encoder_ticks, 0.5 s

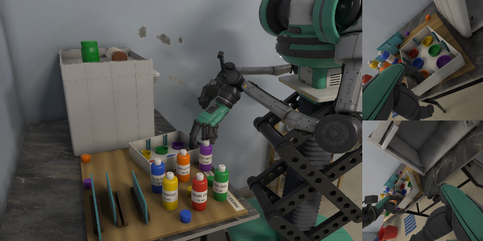R joints -34 17 19 127 90 -61 22, 305 -161 834, -4 98 -20, 93 -3 -37, 96, tips 15 -12 123, 21 106 124, 4 106 125, -13 107 122, -28 104 102. L joints 13 20 -49 120 -20 -99 74, 383 73 747, 0 0 -100, -89 -46 0, 46, tips 15 -16 124, 24 -77 125, 6 -77 125, -10 -40 66, -22 -39 60. Torso joints 236. Base. Camera 528 879 1146, -8 -93 -37, -100 8 1
1658,2246,2263,3496,3077,1350,2303,96,15,-12,123,21,106,124,4,106,125,-13,107,122,-28,104,102,2195,2272,1486,3408,1822,920,2887,46,15,-16,124,24,-77,125,6,-77,125,-10,-40,66,-22,-39,60,236,0,0,2048

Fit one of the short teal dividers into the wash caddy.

1658,2246,2263,3495,3077,1350,2303,96,15,-12,123,21,106,124,4,106,125,-13,107,122,-28,104,102,2233,2266,1506,3454,1851,854,2847,46,15,-16,124,23,-78,125,7,-77,125,-10,-40,67,-21,-39,60,236,0,0,2048
